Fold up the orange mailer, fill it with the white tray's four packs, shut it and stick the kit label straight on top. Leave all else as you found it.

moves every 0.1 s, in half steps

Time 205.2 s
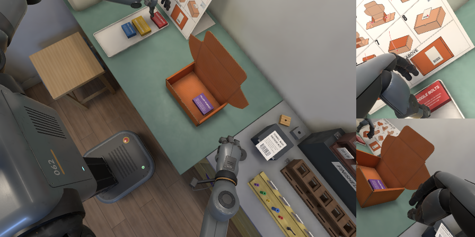C576 R549661266515591539532458585007t516535624i524558625m506558625r486559621e500598152 L487683432500600500420500439068t517495624i527411625m506411625r484411621e396603374

hold
hold
hold
L500506500
L499514498
L501526497
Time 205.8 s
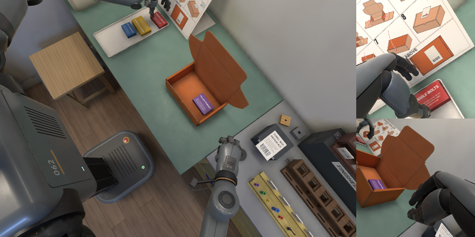C576 R549661266515591539532458585007t516535624i524558625m506558625r486559621e500598152 L487685432500600500420500439068t517495624i527411625m506411625r484411621e396604374

L501536497
L501540497
L501538497
L499530498
L499520498
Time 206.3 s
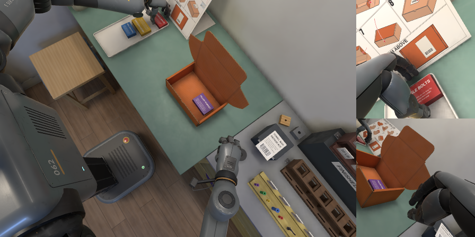C576 R549661266515591539532458585007t516535624i524558625m506558625r486559621e500598152 L488695431500600500420500439068t517495624i527411625m506411625r484411621e399610372

L500508500
hold
hold
Lt500497500i500503500m500503500r500503500
Lt500495500i500505500m500505500r500505500
Lt500495500m500505500
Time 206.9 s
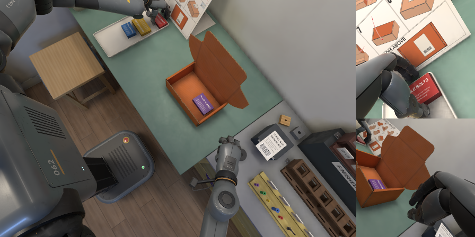C576 R549661266515591539532458585007t516535624i524558625m506558625r486559621e500598152 L488696431500600500420500439062t517492624i527415625m506414625r484415621e399610372

Lt500495500i500505500m500505500r500505500
Lt500495500i500505500m500505500r500505500
Li500505500m500505500r500505500
Lt500496500i500505500m500505500r500505500
Lt500496500i500505500m500505500r500505500
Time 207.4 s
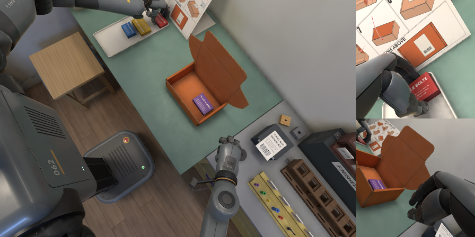C576 R549661266515591539532458585007t516535624i524558625m506558625r486559621e500598152 L488696431500600500420500439049t517487624i526422625m506421625r485422621e399610372

Lt500496500i500505500m500505500r500505500
Lt500501500i500501500m500505500r500505500
Lt500499500i500501500m500501500r500501500
Lt500494499i500502499
Lt500489499i500505499m500501499r500501500
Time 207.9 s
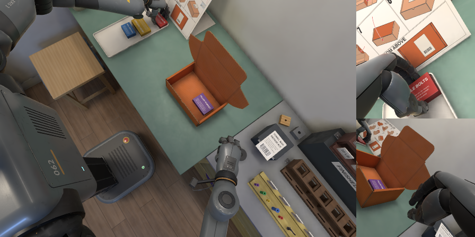C576 R549661266515591539532458585007t516535624i524558625m506558625r486559621e500598152 L488696431500600500420500439047t517486623i526424624m506423625r485425621e399610372

Lt501488499i500506499m500503499
hold
Lt501489499i499506499m500504499
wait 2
L501482497
L502460493e486472507
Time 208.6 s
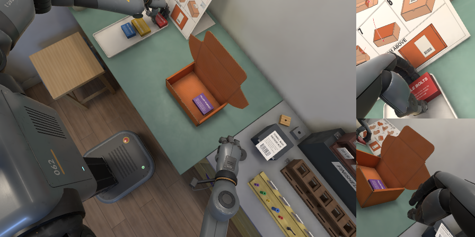C576 R549661267515591539532458585007t516535624i524558625m506558625r486559621e500598152 L488693431500600500420500439045t517485623i526425624m506424624r485424621e399610372

L505440473e472460510
L506434445500502500500
L511442413
L516452390
L518460379498502501500
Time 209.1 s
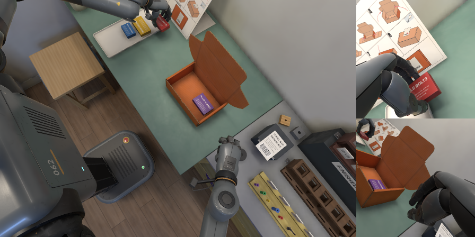C576 R549661266515591539532458585007t516535624i524558625m506558625r486559621e500598152 L491678409500600500420500440045t517485624i526424624m506424624r485425621e388601374

L517464377
L518466374498502501500
L522466377500504500500e503494501
L531472380e522502503
L545480384
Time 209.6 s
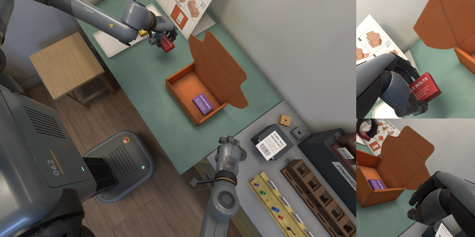C576 R549660266515591539532458585007t516535624i524558625m506558625r486559621e500598152 L497669376500600501419501442045t517485624i526424624m506424624r485425621e387599374

L564490390
L578498397498502501500
L583500400e599536485
L583502400
L580504403
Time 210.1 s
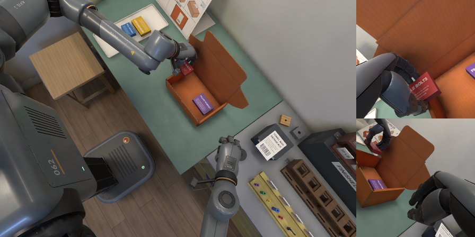C576 R549661266515591539532459585007t516535624i524558625m506558625r486559621e500598152 L518669347500600500418500443045t517485624i526424624m506424624r485425621e411610370

L572510410
L553526434
L533546461e539522473
L511564490e513522483
L496576508e496528489
